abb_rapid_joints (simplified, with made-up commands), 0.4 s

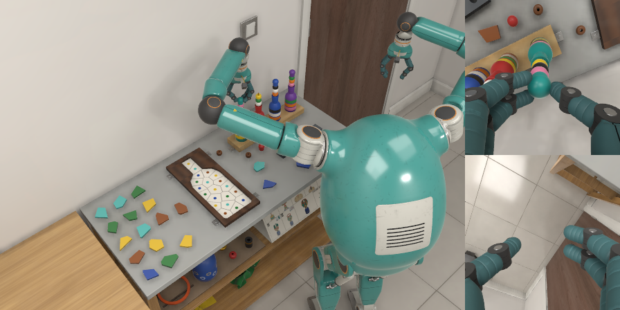R joints 111 77 -64 105 106 -101 -6, 477 -242 253, 0 0 -100, 48 88 1, 45, tips 0 -32 145, 12 30 146, -12 31 146. L joints 108 94 -70 100 -76 97 125, 478 388 240, 3 2 -100, -4 100 2, 16, tips 0 15 145, 12 -19 146, -12 -16 146. Torso joints 415. Base. Camera -985 605 1434, 69 -8 -71, -16 -99 -4
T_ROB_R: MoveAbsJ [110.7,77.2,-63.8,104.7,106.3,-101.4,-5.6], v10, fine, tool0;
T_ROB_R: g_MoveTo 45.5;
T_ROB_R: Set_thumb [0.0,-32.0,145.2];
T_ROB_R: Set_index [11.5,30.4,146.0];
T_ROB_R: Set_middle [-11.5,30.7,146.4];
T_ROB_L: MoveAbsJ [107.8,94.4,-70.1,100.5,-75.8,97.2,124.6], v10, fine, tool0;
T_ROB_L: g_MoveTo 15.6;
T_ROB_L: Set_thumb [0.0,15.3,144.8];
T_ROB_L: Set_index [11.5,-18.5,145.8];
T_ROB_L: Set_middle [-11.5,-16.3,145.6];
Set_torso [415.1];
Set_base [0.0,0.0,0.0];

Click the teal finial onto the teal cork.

T_ROB_R: MoveAbsJ [110.6,77.2,-63.8,104.7,106.3,-101.4,-5.6], v10, fine, tool0;
T_ROB_R: g_MoveTo 45.7;
T_ROB_R: Set_thumb [0.0,-32.2,145.2];
T_ROB_R: Set_index [11.5,30.5,145.9];
T_ROB_R: Set_middle [-11.5,30.3,146.3];
T_ROB_L: MoveAbsJ [106.9,94.4,-70.3,101.0,-76.2,96.2,124.8], v20, fine, tool0;
T_ROB_L: g_MoveTo 0.5;
T_ROB_L: Set_thumb [0.0,-4.6,134.8];
T_ROB_L: Set_index [11.5,-2.5,139.8];
T_ROB_L: Set_middle [-11.5,-1.4,139.6];
Set_base [-0.1,0.0,0.0];
